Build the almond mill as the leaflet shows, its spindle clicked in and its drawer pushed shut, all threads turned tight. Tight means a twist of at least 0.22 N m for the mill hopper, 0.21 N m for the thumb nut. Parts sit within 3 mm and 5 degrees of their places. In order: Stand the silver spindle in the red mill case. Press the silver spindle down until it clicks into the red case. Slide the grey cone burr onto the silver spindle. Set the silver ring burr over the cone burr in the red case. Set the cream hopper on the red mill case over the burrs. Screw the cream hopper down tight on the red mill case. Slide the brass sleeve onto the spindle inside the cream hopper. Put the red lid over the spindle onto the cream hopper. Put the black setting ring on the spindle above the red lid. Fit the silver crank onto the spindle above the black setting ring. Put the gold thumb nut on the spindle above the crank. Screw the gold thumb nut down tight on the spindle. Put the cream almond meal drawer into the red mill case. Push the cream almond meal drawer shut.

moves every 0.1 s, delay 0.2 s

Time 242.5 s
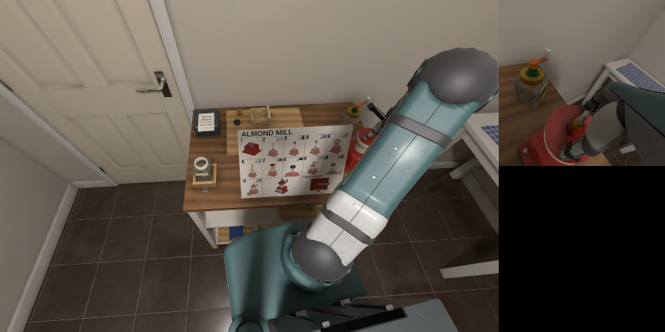C558 R627669389480596519587508548054t514501626i514596626m506543569e577552315 E488558

hold
hold
R499487501t500509501i500495501
R498474502t499511501i499489501
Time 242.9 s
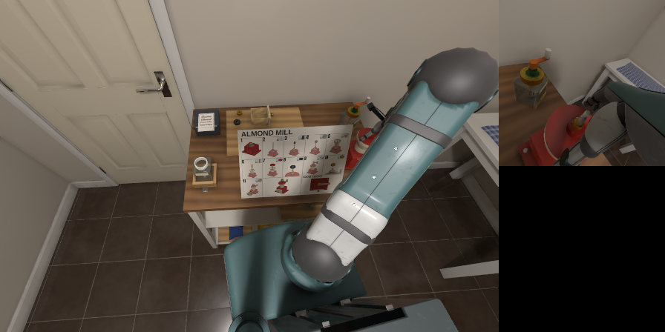C558 R627669389480596519587509548071t516488623i516605624m506543574e576552315 E488558

R493465506500498499500t499513501i499488501
R487462512500496499500t500510497i500487495
R480464520500494499500t500511490i500487488
R473467526499492499500t501513484i501487483
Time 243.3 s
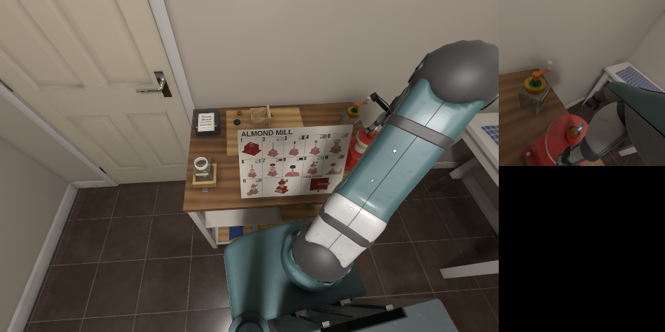C558 R625655392480596519586508551050t515502624i515591625m506543574e571546311 E488558

R467473531499490499500t500510485i500493489
R464478533499489499500t500504491i500497493
R461484534500489499500t501502497i500499498
R459489533500489499500t500501498
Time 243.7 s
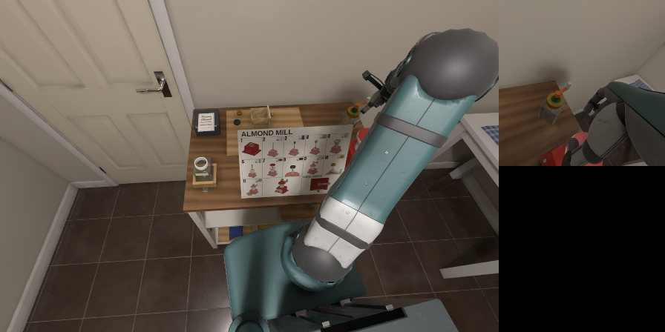C558 R612643405479597515577507563030t516515608i516578609m506543574e564544311 E488558

R457496532500488499500t500501499
R455502531500488498500
R455508529500488498500
R455512527500489498500
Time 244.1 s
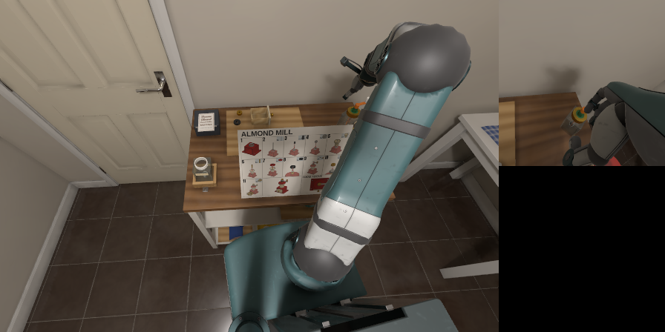C558 R594640418479597511565506576029t516516607i516578608m506543574e559546317 E488558

R454515524500489499500
R453515523500489498500
R452515522500488498500
R452516520500488498500
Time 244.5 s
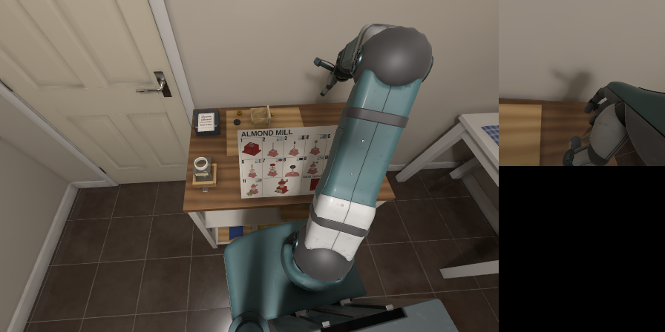C558 R574646429480598506551505586029t516516607i516578608m506543574e554551325 E488558

R451515517500489498500
R451515515501489498500
R451515515501489498500
R450516514500489498500
